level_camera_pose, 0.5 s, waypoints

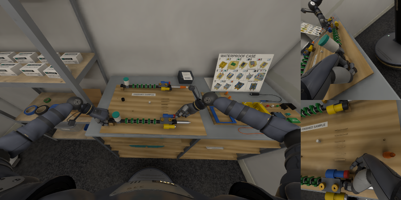R 169 565 340, -74 55 -39, 17 71 68, 27, tips 15 18 124, 15 75 125, 7 44 74, -10 40 66, -22 39 60. L -296 614 312, 0 100 0, -100 0 3, 0, tips 35 -65 102, 21 -42 64, 5 -41 64, -10 -37 59, -22 -37 55. Base. Head 2 50. Camera 631, 0 77 64, 100 0 0
R542641335426555461517571568027t500500500i500500500m500500500r500500500l500500500 L426654328500600500400500503000t500500500i500500500m500500500r500500500l500500500 B500500500 E500500

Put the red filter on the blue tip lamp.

R545642335428554457502564577017t500507500i500493500 L426654328501600500400501502000t500499500l501500500 E501500
